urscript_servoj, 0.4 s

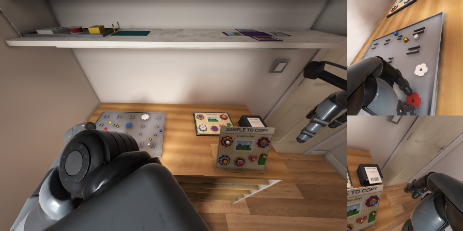R joints 95 50 -57 102 -108 96 -111, 505 12 390, 0 0 -100, 100 0 0, 96, tips 17 -13 122, 29 106 123, 6 107 125, -18 107 121. L joints -58 3 58 123 82 -72 -59, 43 542 21, 0 1 -100, -100 -4 0, 6, tips 17 -30 124, 25 -62 124, 6 -44 75, -13 -40 67. Torso joints 686. Base. Head 54 44. Camera 98 65 624, 42 58 -70, 81 -59 0
servoj([1.6632, 0.8701, -0.9930, 1.7771, -1.8803, 1.6752, -1.9343]) # right
rq_move(0) # right
set_thumb([0.017, -0.013, 0.122]) # right
set_index([0.029, 0.106, 0.123]) # right
set_middle([0.006, 0.107, 0.125]) # right
set_ring([-0.018, 0.107, 0.121]) # right
servoj([-1.0174, 0.0507, 1.0040, 2.1457, 1.4262, -1.2600, -1.0377]) # left
rq_move(238) # left
set_thumb([0.017, -0.030, 0.124]) # left
set_index([0.025, -0.062, 0.124]) # left
set_middle([0.006, -0.044, 0.075]) # left
set_ring([-0.013, -0.040, 0.067]) # left
set_torso([0.686])
set_base([0.000, 0.000, 0.0000])
set_head([0.9404, 0.7755])

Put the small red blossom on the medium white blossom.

servoj([1.6651, 0.8672, -0.9936, 1.7748, -1.8806, 1.6764, -1.9340]) # right
servoj([-1.0152, 0.0522, 1.0011, 2.1411, 1.4226, -1.2593, -1.0386]) # left
rq_move(255) # left
set_thumb([0.017, -0.037, 0.124]) # left
set_index([0.025, -0.055, 0.125]) # left
set_middle([0.006, -0.044, 0.074]) # left
set_base([0.000, 0.000, -0.0001])
